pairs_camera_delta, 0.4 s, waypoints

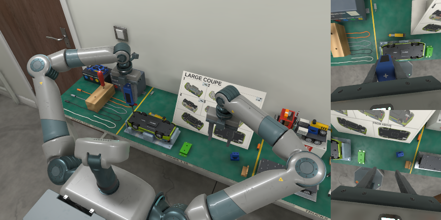R 235 132 1115, 4 69 72, 90 30 -33, 70. L -173 -61 1265, 4 69 72, 93 24 -28, 42. Base. Camera 1880, -4 -69 -72

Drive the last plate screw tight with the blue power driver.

R: position x=+0 y=+0 z=+0 | L: position x=+0 y=-5 z=-5 rotation rx=+0.0 ry=-0.3 rz=-0.3 grip=-10
